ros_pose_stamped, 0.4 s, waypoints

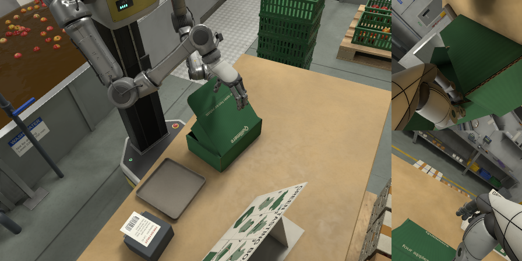R 602 13 1074, 0 -1 -100, 100 4 0, 104, tips 9 -10 133, 25 113 135, 6 113 135, -12 113 131. L 533 110 936, 99 10 7, -10 99 -6, 0, tips 17 -39 133, 24 -52 135, 6 -54 134, -11 -54 129. Base. Camera 1143 -580 1812, -52 41 -75, 69 72 -10
right_pose: {position: {x: 0.6019, y: 0.0133, z: 1.0745}, orientation: {x: 0.693, y: 0.721, z: -0.003, w: 0.001}}
right_gripper: {position: 0.1037}
right_thumb: {thumb_x: 0.0087, thumb_y: -0.0103, thumb_z: 0.1330}
right_index: {index_x: 0.0251, index_y: 0.1127, index_z: 0.1347}
right_middle: {middle_x: 0.0063, middle_y: 0.1127, middle_z: 0.1354}
right_ring: {ring_x: -0.0118, ring_y: 0.1127, ring_z: 0.1315}
left_pose: {position: {x: 0.5334, y: 0.1101, z: 0.9359}, orientation: {x: -0.054, y: 0.681, z: 0.018, w: 0.730}}
left_gripper: {position: 0.0000}
left_thumb: {thumb_x: 0.0168, thumb_y: -0.0394, thumb_z: 0.1333}
left_index: {index_x: 0.0244, index_y: -0.0523, index_z: 0.1346}
left_middle: {middle_x: 0.0057, middle_y: -0.0543, middle_z: 0.1343}
left_ring: {ring_x: -0.0107, ring_y: -0.0541, ring_z: 0.1291}
base: {forward: 0.0000, left: 0.0000, turn_left: 0.000}

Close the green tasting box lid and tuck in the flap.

right_pose: {position: {x: 0.5953, y: 0.0126, z: 1.0694}, orientation: {x: 0.694, y: 0.720, z: 0.001, w: 0.001}}
right_thumb: {thumb_x: 0.0087, thumb_y: -0.0099, thumb_z: 0.1330}
right_index: {index_x: 0.0250, index_y: 0.1129, index_z: 0.1346}
right_middle: {middle_x: 0.0062, middle_y: 0.1120, middle_z: 0.1353}
right_ring: {ring_x: -0.0117, ring_y: 0.1126, ring_z: 0.1314}
left_pose: {position: {x: 0.5335, y: 0.1090, z: 0.9359}, orientation: {x: -0.054, y: 0.680, z: 0.019, w: 0.731}}
left_thumb: {thumb_x: 0.0118, thumb_y: -0.0676, thumb_z: 0.1203}
left_index: {index_x: 0.0202, index_y: -0.0344, index_z: 0.1251}
left_middle: {middle_x: 0.0056, middle_y: -0.0520, middle_z: 0.1331}
left_ring: {ring_x: -0.0107, ring_y: -0.0520, ring_z: 0.1281}
base: {forward: 0.0001, left: 0.0001, turn_left: 0.000}
